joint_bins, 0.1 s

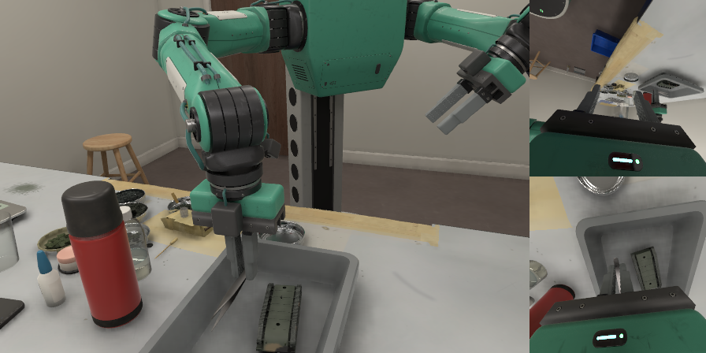R joints 92 49 -108 50 102 -78 40, 716 -556 803, 0 1 -100, 64 77 0, 9. L joints 81 0 -69 56 110 -82 -65, 646 -169 939, -32 -62 -72, 89 -46 0, 64. Torso joints 523. Camera 1147 -675 1122, -87 31 -38, 36 93 -6

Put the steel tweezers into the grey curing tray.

125 127 127 126 129 131 127 0 128 128 128 128 128 128 128 148 128
